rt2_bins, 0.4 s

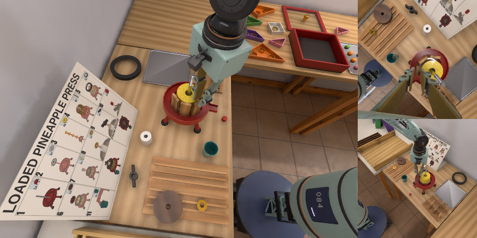R 673 -262 197, 0 0 -100, 63 -78 0, 20. Base. Camera 746 74 680, -2 -45 -89, -99 -12 8

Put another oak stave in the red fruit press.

0 92 84 138 128 128 88 215 128 128 128
